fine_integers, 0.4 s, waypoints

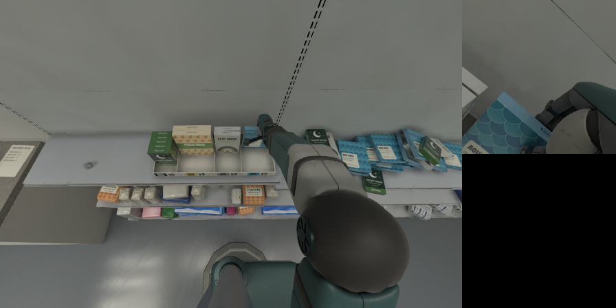R 66 678 269, -2 22 -98, 7 97 21, 13, tips 16 35 124, 22 62 125, 5 63 125. Base. Head 90 62. Camera -60 238 890, 0 47 -88, 100 0 0
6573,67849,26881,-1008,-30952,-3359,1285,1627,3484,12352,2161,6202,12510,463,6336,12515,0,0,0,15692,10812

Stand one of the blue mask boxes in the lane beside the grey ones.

6100,68521,25481,-588,-31172,-3378,48,1864,5787,11385,2056,4642,11900,479,5609,12245,-11,0,-5,15673,10811
